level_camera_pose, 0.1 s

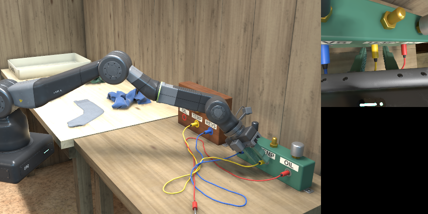R 333 562 1062, 67 73 -13, 44 -53 -72, 34. Base. Camera 1474, 0 34 94, 100 0 0
R583641516567573487544447428034 B500500500

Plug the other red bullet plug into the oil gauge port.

R582639516
